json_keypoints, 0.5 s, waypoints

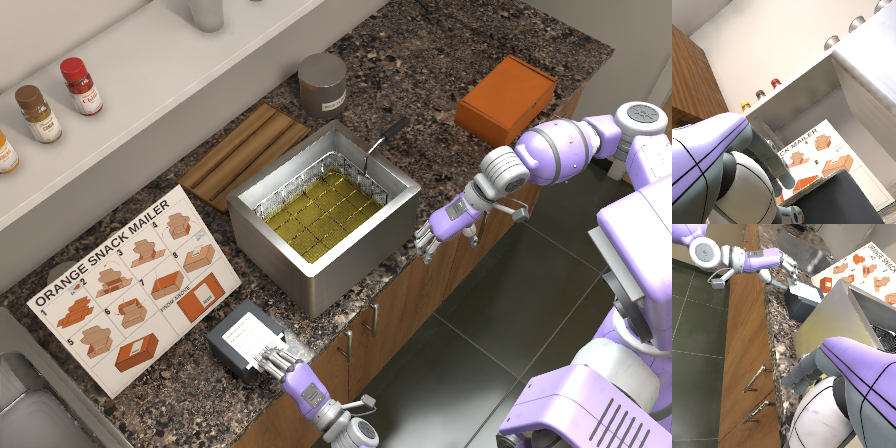R 368 -114 1060, -6 -4 -100, 56 83 -7, 89, tips 15 -5 124, 21 98 126, 4 98 125, -13 99 121. L 519 267 987, 91 -6 -41, -41 3 -91, 18, tips 16 -31 124, 21 -63 125, 4 -64 125, -12 -63 122. Base. Camera 107 592 2234, 34 -44 -83, -79 -61 -1
{"right": {"points": [376.0, -109.7, 1179.7, 337.8, -158.7, 1063.6, 398.7, -69.1, 1056.5], "thumb": [14.8, -5.3, 124.5], "index": [21.1, 98.2, 125.7], "middle": [4.1, 98.4, 125.4], "ring": [-13.0, 98.9, 121.5]}, "left": {"points": [409.8, 274.3, 1035.7, 511.5, 267.8, 969.7, 526.8, 266.8, 1004.1], "thumb": [15.5, -30.6, 124.0], "index": [20.7, -62.9, 125.4], "middle": [4.2, -63.7, 125.4], "ring": [-12.2, -63.1, 121.7]}, "base": [0.0, 0.0, 0.000]}

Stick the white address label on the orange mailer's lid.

{"right": {"points": [375.9, -109.5, 1179.6, 337.8, -158.5, 1063.5, 398.5, -69.1, 1056.3], "thumb": [14.9, -4.3, 124.5], "middle": [4.1, 98.1, 125.5], "ring": [-12.9, 99.6, 121.5]}, "left": {"points": [417.6, 273.8, 1035.9, 522.2, 267.4, 976.1, 531.8, 266.7, 997.6], "thumb": [16.4, -41.9, 121.2], "index": [20.7, -54.9, 123.1], "middle": [4.3, -59.6, 123.9], "ring": [-12.2, -57.0, 121.7]}, "base": [0.1, -0.1, 0.000]}
